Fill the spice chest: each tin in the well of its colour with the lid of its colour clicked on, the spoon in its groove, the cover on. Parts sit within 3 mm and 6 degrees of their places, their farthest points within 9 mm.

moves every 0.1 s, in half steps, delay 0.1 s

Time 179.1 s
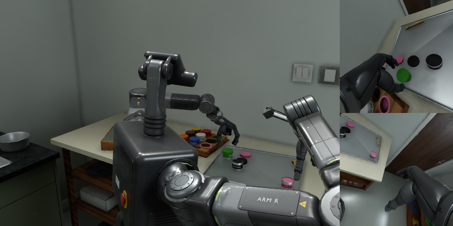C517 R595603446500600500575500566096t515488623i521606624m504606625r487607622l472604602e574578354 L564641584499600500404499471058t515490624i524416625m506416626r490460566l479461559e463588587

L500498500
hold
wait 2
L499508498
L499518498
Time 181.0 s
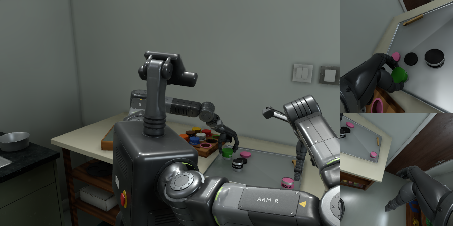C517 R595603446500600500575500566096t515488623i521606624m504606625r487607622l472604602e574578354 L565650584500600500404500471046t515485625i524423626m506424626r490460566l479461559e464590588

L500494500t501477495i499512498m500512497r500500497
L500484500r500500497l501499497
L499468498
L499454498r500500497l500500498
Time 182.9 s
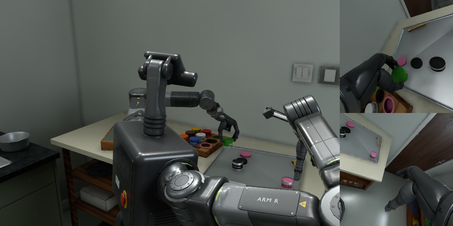C517 R595603446500600500575500566096t515488623i521606624m504606625r487607622l472604602e574578354 L564635587500600500404500471044t515483624i524424625m506425625r490457556l478458551e463588587

L489496613e498506501
L488498620e509500501
L490498619
L488496616
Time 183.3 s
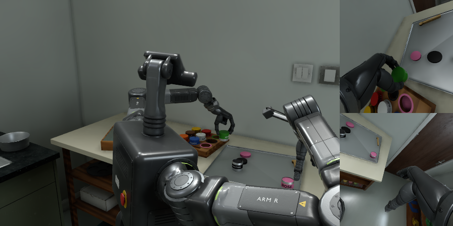C517 R595603446500600500575500566096t515488623i521606624m504606625r487607622l472604602e574578354 L562635607500600500404500471044t515483624i523424625m505425625r490457556l478458551e463588587

L488500616
L490504604
L493514581
L494520552502500499500
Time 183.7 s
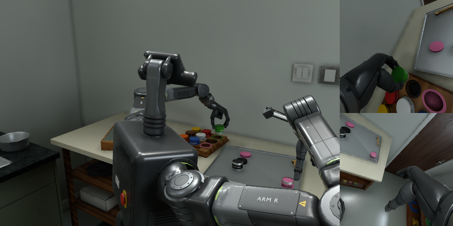C517 R595603446500600500575500566096t515488623i521606624m504606625r487607622l472604602e574578354 L560635630500600499404499471044t515483624i523424625m505425625r490457556l478458551e469588588

L496520528
L498514510
L498508501
L499504498
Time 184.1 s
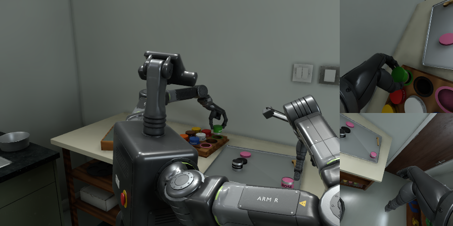C517 R595603446500600500575500566096t515488623i521606624m504606625r487607622l472604602e574578354 L560639638500600500404500471044t515483624i523424625m505425625r490457556l478458551e474589588

hold
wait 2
L498496496
hold
L498502496
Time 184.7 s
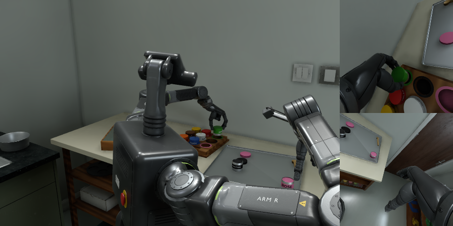C517 R595603446500600500575500566096t515488623i521606624m504606625r487607622l472604602e574578354 L560641638500600500404500471044t515483624i523424625m505425625r490457556l478458551e474590588

L499510498
L499516498
L499516498
L498516496
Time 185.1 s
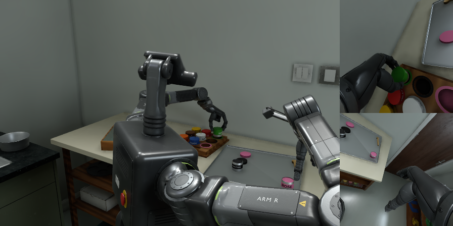C517 R595603446500600500575500566096t515488623i521606624m504606625r487607622l472604602e574578354 L560643638500600500404500471044t515483624i523424625m505425625r490457556l478458551e474591588

L498518496
L498518496e503500501
L499518498
L499510498
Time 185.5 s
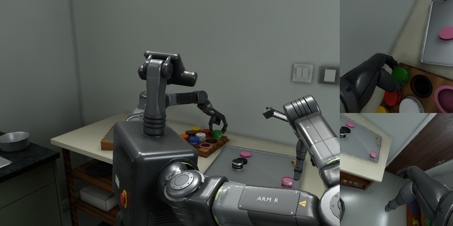C517 R595603446500600500575500566096t515488623i521606624m504606625r487607622l472604602e574578354 L560647638500600500404500471044t515483624i523424625m505425625r490457556l478458551e474592588

hold
L499498498t501473494
hold
hold
Lt500486498i500507499m500507498
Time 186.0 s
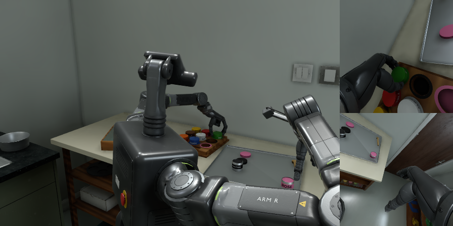C517 R595603446500600500575500566096t515488623i521606624m504606625r487607622l472604602e574578354 L560649638500600500404500471044t515483624i523424625m505425625r490457556l478458551e474592588

L499496498t501500500i500500501m500501500
L499494498t500501500i500499500m500499500
L498490496t500501500i500498500m500498500
L498480496t500501500i500498500m500498500
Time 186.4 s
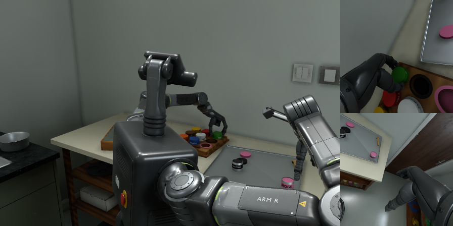C517 R595603446500600500575500566096t515488623i521606624m504606625r487607622l472604602e574578354 L560649638500600500404500471048t515486625i524422626m506423626r490457556l478458551e474592588

L500468494t500502500i500497500m500497500
L507450475t500506500i500494500m500494500r500502503l500501503
L512442451t500504500i500496500r500503504
L521456422r500502506l501502506
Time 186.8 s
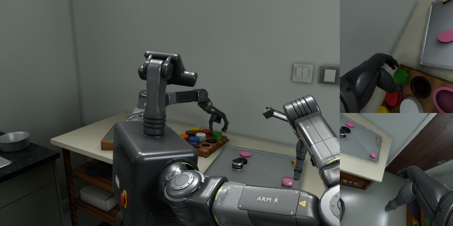C517 R595603446500600500575500566096t515488623i521606624m504606625r487607622l472604602e574578354 L561642636500600500404500471056t515489625i524418625m506419626r490458557l478459552e473590588

L525480400m501499500r500501503l501501503e479486496
L530494390t500499500r500500502e484488498
L531496387r500500502l500500502e493488499
L531498387l500500503
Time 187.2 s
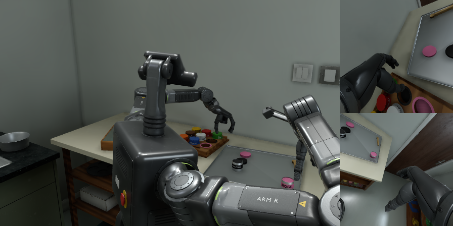C517 R595603446500600500575500566096t515488623i521606624m504606625r487607622l472604602e574578354 L566638617500600501404500471058t515490625i524417626m506417626r490460562l479460556e469587588

L531498389r500500502l500500502
L531498387r500500502l500500502
L533498388r500500502e529482496
L532500391r500500502e537478495
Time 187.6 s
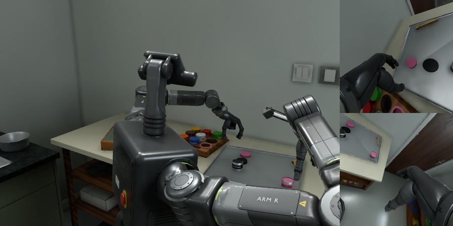C517 R595603446500600500575500566096t515488623i521606624m504606625r487607622l472604602e574578354 L572638595500600501404500471058t515490625i524417626m507417626r490460564l478460559e470586587

L528502397
L521508417
L516512439
L509514464
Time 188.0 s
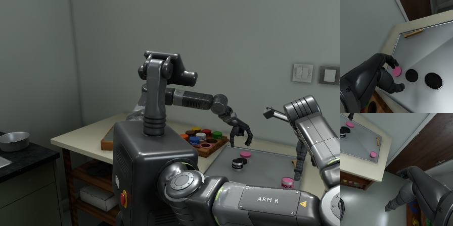C517 R596603446500600500575500566096t515488623i521606624m504606625r487607622l472604602e574578354 L578640577500600500404500471058t515490625i524417626m507417626r490460566l478460559e477582587

L505514481
L501510493
L498506496
hold
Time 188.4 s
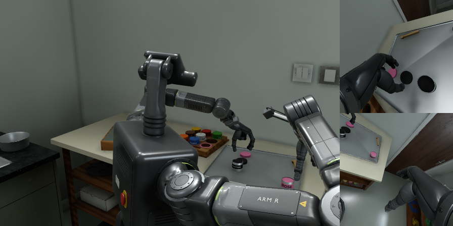C517 R595603446500600500575500566096t515488623i521606624m504606625r487607622l472604602e574578354 L579642573500600500404500471058t515490625i524417626m507417626r490460566l478460559e480582586

L497500499
hold
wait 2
L499514498
L499532498
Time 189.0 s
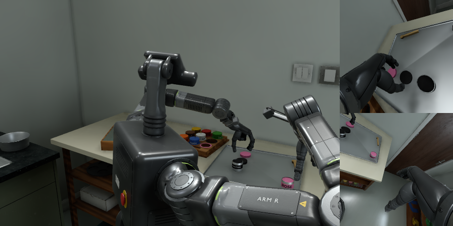C517 R595603446500600500575500566096t515488623i521606624m504606625r487607622l472604602e574578354 L579643573500600500404500471058t515490625i524417626m507417626r490460566l478460559e480583586

L497552499
L498560501e510514502
L498550501e511510500
L499532498t500498500i500503500m500503500
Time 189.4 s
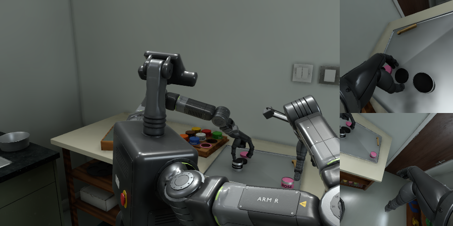C517 R595603446500600500575500566096t515488623i521606624m504606625r487607622l472604602e574578354 L579652573500600500404500471058t515490625i524417626m507417626r490460566l478460559e481585587

L499514498t500492500i500508500m500509500
Lt500488500i500512500m500512500
Lt500493500i500507500m500507500
Lt501497499i500500499m500501499
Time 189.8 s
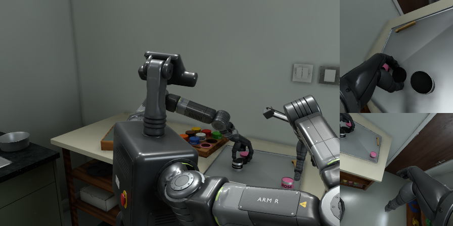C517 R595603446500600500575500566096t515488623i521606624m504606625r487607622l472604602e574578354 L579656573500600500404500471046t514485625i524424626m507423626r490460566l478460559e482586587

L497502499t501491498i499501499m500501498r500500497l501500498
Lt501488498i499503499m500503498
Lr500500497l501499497
Lt501489499i499507499m500506499r500500497
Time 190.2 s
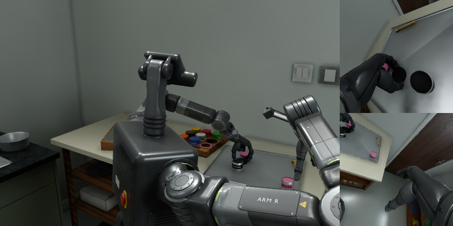C517 R595603446500600500575500566096t515488623i521606624m504606625r487607622l472604602e574578354 L579657573500600500404500471046t515484624i524422625m507423625r490460563l479460557e482586587

Lr500500497l500500498
L498492501r500500497l500500498
L498478501
L499452498r500499497l500499498
L498422494
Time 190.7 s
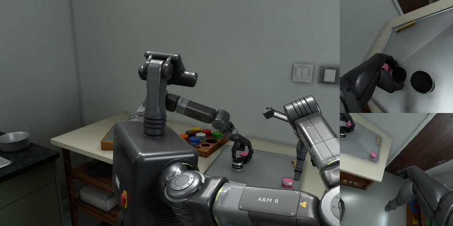C517 R596603446500600500575500566096t515488623i521606624m504606625r487607622l472604602e574578354 L579655573500600500404500471046t515484624i524423625m507423625r490460560l479460555e482586587

L487414473
L471430441i500505500r500499498l500499498e481472497
L462460425
L464482426
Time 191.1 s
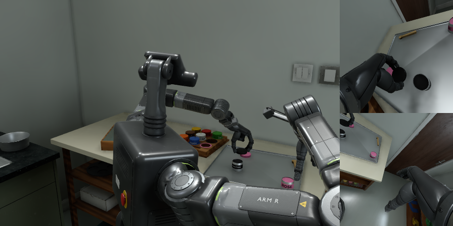C517 R595603446500600500575500566096t515488623i521606624m504606625r487607622l472604602e574578354 L577642568500600500404500471046t515484624i524423625m507423625r490459558l478459553e479582586

L472500444i499506499r499499499l500500499
L483506464
L490506481
L493506490
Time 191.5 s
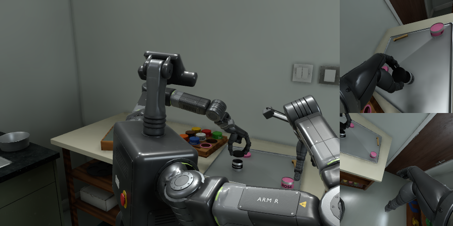C517 R595603446500600500575500566096t515488623i521606624m504606625r487607622l472604602e574578354 L571640557500600500404500471046t515484624i524423625m507423625r490458556l478458551e478581586

L496504495
hold
L500500500
hold
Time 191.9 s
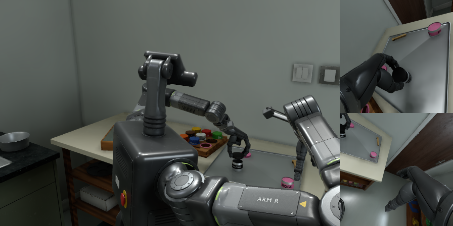C517 R595603446500600500575500566096t515488623i521606624m504606625r487607622l472604602e574578354 L570641556500600500404500471046t515484624i524423625m507423625r490458556l478458551e478581586

L499500498
hold
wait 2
L497510499
L499522498
